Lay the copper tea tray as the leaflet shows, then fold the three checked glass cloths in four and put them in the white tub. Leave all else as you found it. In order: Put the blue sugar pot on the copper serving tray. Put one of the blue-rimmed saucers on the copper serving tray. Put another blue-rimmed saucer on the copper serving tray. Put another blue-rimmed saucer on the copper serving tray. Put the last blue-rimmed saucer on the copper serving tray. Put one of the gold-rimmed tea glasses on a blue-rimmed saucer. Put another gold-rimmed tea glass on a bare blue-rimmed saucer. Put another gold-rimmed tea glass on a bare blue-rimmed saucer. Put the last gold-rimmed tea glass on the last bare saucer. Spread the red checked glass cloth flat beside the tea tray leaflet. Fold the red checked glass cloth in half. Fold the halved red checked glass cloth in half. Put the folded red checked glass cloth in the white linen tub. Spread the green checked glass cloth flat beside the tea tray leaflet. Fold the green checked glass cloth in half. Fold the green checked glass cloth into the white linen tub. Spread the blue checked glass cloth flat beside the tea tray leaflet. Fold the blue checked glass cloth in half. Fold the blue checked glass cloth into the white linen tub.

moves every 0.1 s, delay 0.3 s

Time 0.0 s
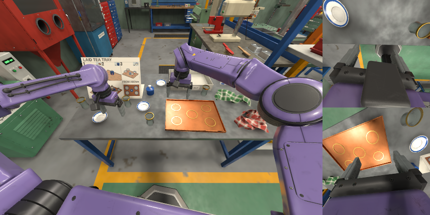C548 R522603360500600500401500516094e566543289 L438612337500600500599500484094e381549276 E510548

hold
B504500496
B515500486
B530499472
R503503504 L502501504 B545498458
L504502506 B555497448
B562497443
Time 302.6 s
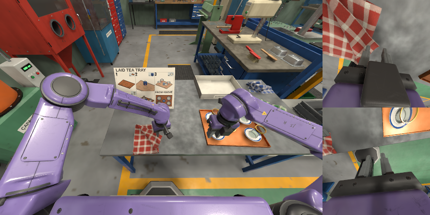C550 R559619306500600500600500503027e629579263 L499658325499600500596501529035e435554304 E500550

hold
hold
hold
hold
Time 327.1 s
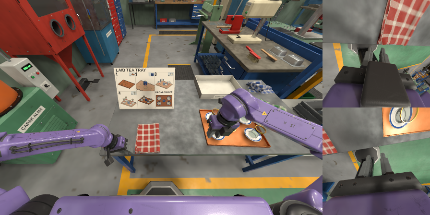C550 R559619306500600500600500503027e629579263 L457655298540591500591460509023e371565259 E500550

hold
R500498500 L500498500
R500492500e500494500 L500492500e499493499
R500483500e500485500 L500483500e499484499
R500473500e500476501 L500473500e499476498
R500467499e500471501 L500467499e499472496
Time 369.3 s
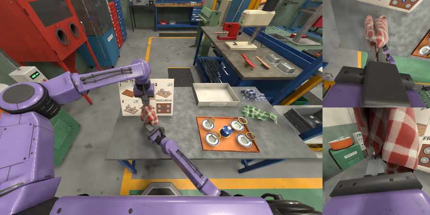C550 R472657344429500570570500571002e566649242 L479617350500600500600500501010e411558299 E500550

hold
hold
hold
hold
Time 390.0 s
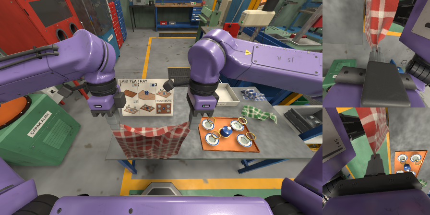C550 R526582295500597475499525597002e604539281 L462582294500597474501474403003e387545275 E500550

R504529484496500500500 L496529484495500500500
R504536483496500500500e510521505 L496536484496500500500
R503542486496500500500 L498542486496500500500
R502545489 L499545489
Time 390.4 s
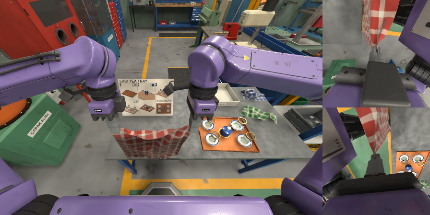C550 R527586293500596473499527596002e606541281 L462586292500596472501472404003e386547275 E500550

R501547491497500500500 L499547491497500500500e493526505
R500548493 L499547493
R500548494498500500500 L500548494498500499500
R500548494498500500500 L500548495
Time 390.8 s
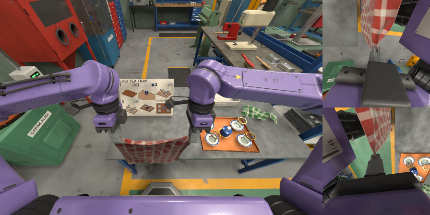C550 R528597289500595469499531595002e608546283 L461597288500595468501468405003e383552275 E500550

R500548496498500500500 L500548496498500499500
R500548496498500501500 L500548497e499526506
R500548498498500501500 L500548498498500500500
R500548499 L500548499
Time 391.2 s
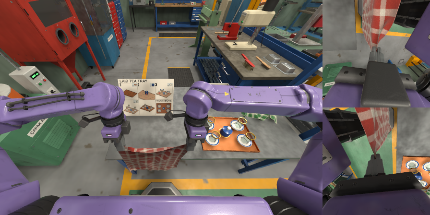C550 R528611287501594467499533594002e609552286 L461611286500594466501466406003e382560277 E500550

R500547501498500500500 L500547501498500500500
R500545504 L500544504
R500539510 L500539510
R500532518499500500500 L500532518499500500500e506518509
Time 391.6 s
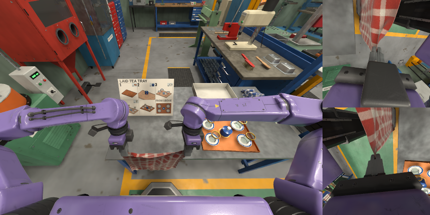C550 R528626286500593464499536593002e608558289 L461626285501593464501464407003e381567279 E500550

R500523528 L500523528
R500516537 L500516536
R500510543 L499510543
R500507547 L499507546
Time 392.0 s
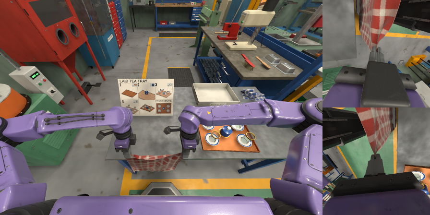C550 R528637287500593463499537593002e606563292 L461637287501593463501463407003e382573281 E500550

R500505548 L499506548
R500505548 L500505548e516504516
R500504548 L500505549501500500500e516505515
R500505549501500500500 L500504549502500500500e517504515
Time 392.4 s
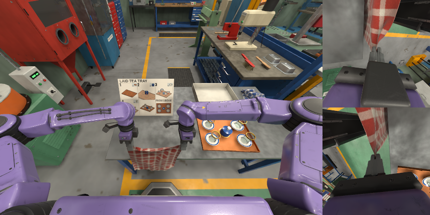C550 R527642300500593462499538593002e603565295 L461642299501592462501462408003e386575285 E500550

R500504549502500500500 L500504549503500500500e517505515
R500504549503500500500 L500504549503500500500
R500504549504500500500 L500504549504500500500
R500504549505500500500 L500504549504500500500
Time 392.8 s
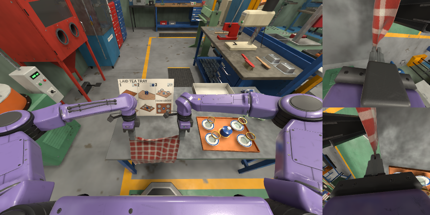C550 R527644314500593463499537593002e597565298 L460644313501593462501462407003e391576290 E500550

R500504550505500500500 L500503550505500500500
R500503550505500500500 L500503550505500500500
R500503550505500500500 L500503550505500500500
R500503549505500500500 L500504549505500500500
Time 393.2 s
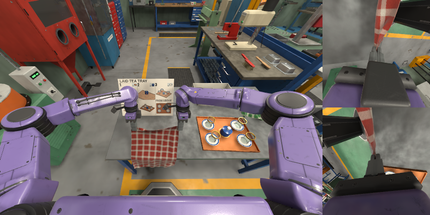C550 R527645327500594465499535594002e591566301 L460645326501593464501464407003e397577295 E500550

R500503546505500500500 L500503546505500500500
R500503541504500500500 L500503541505500500500
R500502532504500500500 L500502532e519511508
R500502523 L500502523503500500500
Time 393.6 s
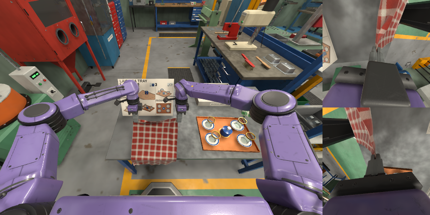C550 R527646342500595469499531595002e584567304 L460646341501595468501468405003e405577299 E500550

L500501513
R500500507 L499500507
hold
hold
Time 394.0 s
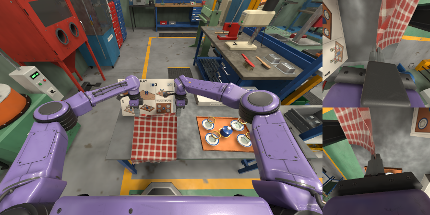C550 R527647354500596473499527596002e577570306 L460647353501596472500472404003e411579302 E500550

hold
hold
hold
hold
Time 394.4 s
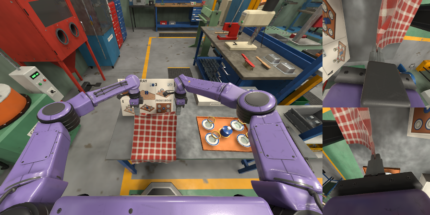C550 R527647357500597474499526597002e576570307 L460647356501596474500473404003e412580302 E500550

hold
hold
hold
hold
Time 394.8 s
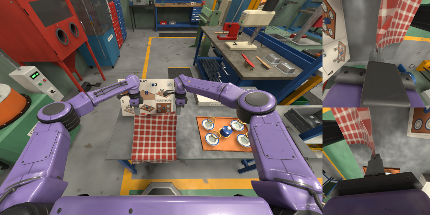C550 R527647357500597474499526597002e575570307 L460647356501596473500473404003e412580302 E500550

hold
hold
hold
hold
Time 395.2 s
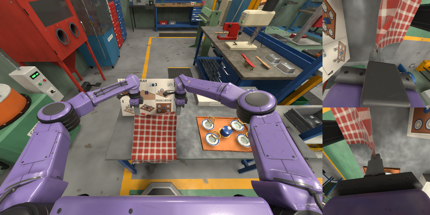C550 R527647357500597474499526597002e575570307 L460647356501596473500473404003e412580302 E500550

hold
hold
hold
hold
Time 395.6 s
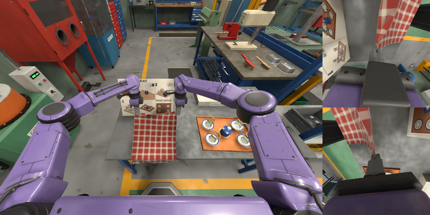C550 R527647357500597474499526597002e575570307 L460647356501596474500474404003e412580302 E500550

hold
hold
hold
hold
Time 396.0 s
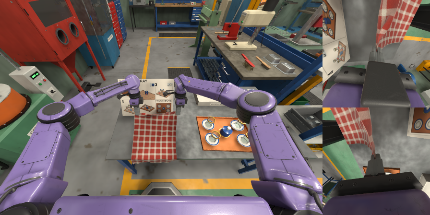C550 R527647357500597474499526597002e575570307 L460647356501596473500473404003e412580302 E500550

hold
L500500500
R499500502 L500500502501500500500
R498500505501500500500 L499500505
R497500510 L498500511502500500500
R496501516502500500500 L496501516
R495501521503500500500 L494501521503500500500
R494501525503500500500 L493501525
R494501525503500500500 L494501525503500500500
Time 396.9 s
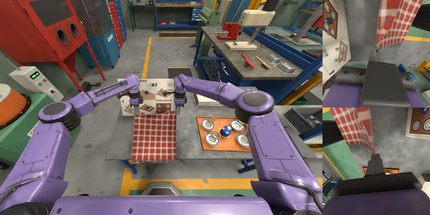C550 R526647358500597475499525597002e574570307 L460647357501597474500474403003e412580303 E500550

R494501524503500500500 L494501524503500501500
R495501519 L495501519503500501500
R496500513502500500500 L497500514
R498499508 L498500508
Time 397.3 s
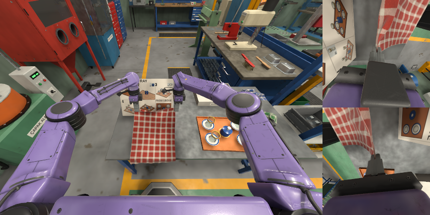C550 R524647365500597477499523597002e568573308 L458648364501597477500477403003e417581304 E500550

hold
hold
hold
hold
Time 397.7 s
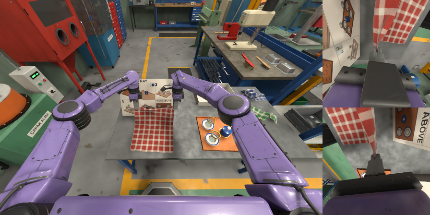C550 R523648369500598479499521598002e562575308 L457648369500598479501479402003e421581305 E500550

hold
R500500500
hold
hold
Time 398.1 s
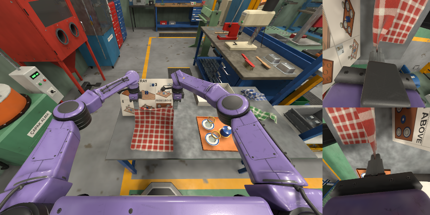C550 R523648370500598479499521598002e561575308 L457648369500598479501479402003e421581305 E500550

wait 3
R500500497501500500500 L500500497501500500500
R500501493502500500500 L499500494502500500500
R499501485504500500500 L498500487503500500500
R498501478505500500500 L498501481505500500500e467499489
